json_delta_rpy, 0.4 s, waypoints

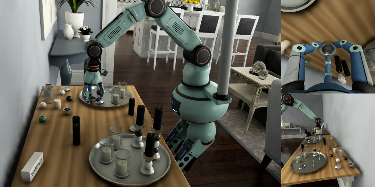R 544 84 121, 0 0 -100, -20 98 0, 37, tips 0 -27 146, 24 13 146, -23 13 146. Base. Camera 602 1236 650, -24 -89 -39, -97 22 9

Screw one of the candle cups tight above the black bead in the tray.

{"arm": {"position": {"x": -37.3, "y": -145.1, "z": 37.5}, "rotation": {"roll": 0.1, "pitch": 0.4, "yaw": 19.6}, "grip": 0.16, "thumb": {"thumb_x": 0.0, "thumb_y": 13.6, "thumb_z": -5.8}, "index": {"index_x": -19.0, "index_y": -9.0, "index_z": -8.0}, "middle": {"middle_x": 18.7, "middle_y": -11.3, "middle_z": -9.0}}, "base": {"forward": 0.1, "left": 0.2, "turn_left": 0.0}}
